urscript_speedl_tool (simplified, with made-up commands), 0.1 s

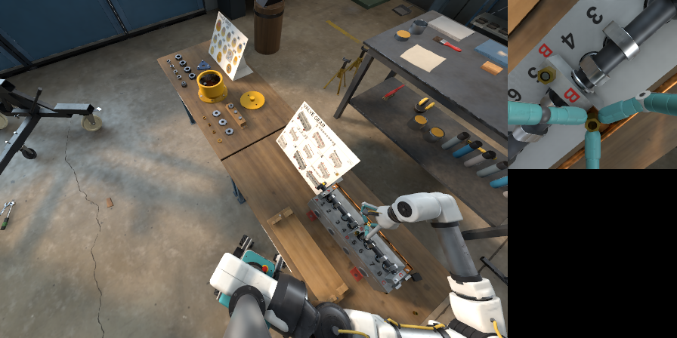R 471 844 146, 0 100 -1, 65 0 76, 13, tips 0 -12 168, 11 6 168, -11 7 167. Base. Camera 1016, -1 90 44, 100 1 0

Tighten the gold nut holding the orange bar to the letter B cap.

speedl(in_tool([0.001, 0.007, 0.003, 0.02, 0.01, 2.08]), a=5)
rq_move(244)
set_thumb([0.000, 0.028, 0.000])
set_index([-0.038, -0.011, 0.000])
set_middle([-0.014, 0.007, 0.011])
set_base([0.000, 0.000, 0.00])
